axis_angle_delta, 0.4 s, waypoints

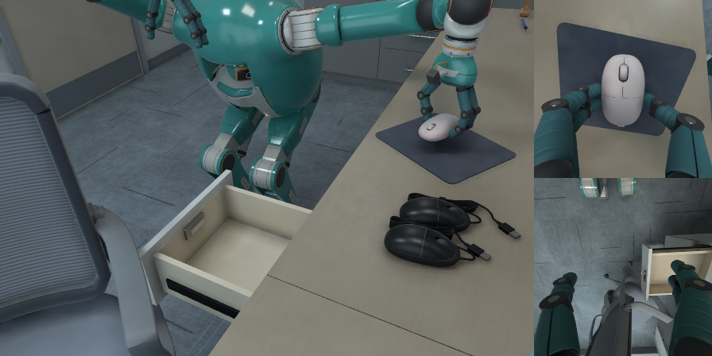R 434 67 437, 0 0 -100, 0 100 0, 126, tips 0 -75 146, 12 74 147, -12 74 147. L 319 652 282, 6 -2 -100, -42 -91 -1, 53, tips 0 35 145, 12 -35 147, -12 -35 147. Camera 1180 753 740, -69 -43 -58, -49 87 -6

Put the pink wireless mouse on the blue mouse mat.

right position: 0.0 0.0 0.0
left position: -0.9 1.6 -3.3; rotation: 0.26 -0.37 -0.89 1.5; gripper: 3.8; thumb: 0.0 -1.2 -0.2; index: 0.0 1.0 -0.1; middle: 0.0 0.9 -0.1
